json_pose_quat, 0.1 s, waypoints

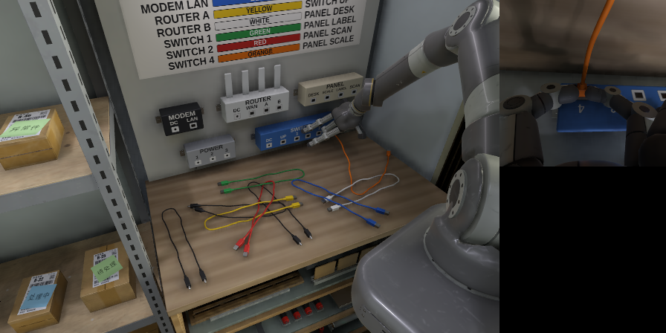R 722 -427 75, 58 -6 -82, 16 99 5, 7, tips 0 -17 157, 30 126 155, 0 13 160, -30 125 157. Base. Camera 2 438 711, 68 -44 -59, -56 -82 -4
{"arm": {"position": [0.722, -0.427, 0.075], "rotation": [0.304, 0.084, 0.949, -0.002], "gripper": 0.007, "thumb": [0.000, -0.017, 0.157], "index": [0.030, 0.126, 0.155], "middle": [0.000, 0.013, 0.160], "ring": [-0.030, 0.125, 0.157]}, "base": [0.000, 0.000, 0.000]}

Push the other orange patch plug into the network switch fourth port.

{"arm": {"position": [0.724, -0.428, 0.076], "rotation": [0.301, 0.102, 0.948, -0.007], "gripper": 0.013, "thumb": [0.000, -0.021, 0.158], "index": [0.030, 0.127, 0.155], "middle": [0.000, 0.016, 0.160]}}
